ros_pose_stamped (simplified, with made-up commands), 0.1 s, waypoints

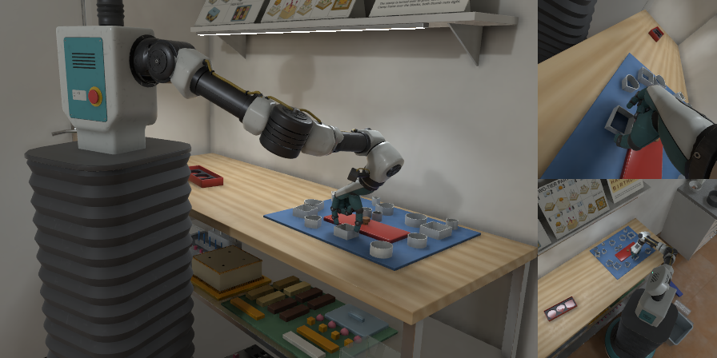R 319 -525 43, 0 0 -100, 32 95 0, 38, tips 15 10 124, 15 83 125, 6 44 74, -10 40 66, -21 39 60. Base. Camera -915 -1019 500, 83 50 -25, 52 -85 1
pose: {position: {x: 0.3188, y: -0.5245, z: 0.0433}, orientation: {x: -0.161, y: -0.987, z: -0.002, w: 0.001}}
gripper: {position: 0.0381}
thumb: {thumb_x: 0.0145, thumb_y: 0.0102, thumb_z: 0.1242}
index: {index_x: 0.0147, index_y: 0.0831, index_z: 0.1251}
middle: {middle_x: 0.0062, middle_y: 0.0436, middle_z: 0.0739}
ring: {ring_x: -0.0098, ring_y: 0.0405, ring_z: 0.0661}
little: {little_x: -0.0214, little_y: 0.0388, little_z: 0.0597}
base: {forward: 0.0000, left: 0.0000, turn_left: 0.000}

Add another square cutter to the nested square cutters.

pose: {position: {x: 0.3188, y: -0.5245, z: 0.0313}, orientation: {x: -0.162, y: -0.987, z: -0.002, w: -0.004}}
gripper: {position: 0.0302}
thumb: {thumb_x: 0.0145, thumb_y: 0.0152, thumb_z: 0.1242}
index: {index_x: 0.0147, index_y: 0.0771, index_z: 0.1251}
middle: {middle_x: 0.0062, middle_y: 0.0439, middle_z: 0.0730}
ring: {ring_x: -0.0099, ring_y: 0.0405, ring_z: 0.0644}
little: {little_x: -0.0212, little_y: 0.0388, little_z: 0.0598}
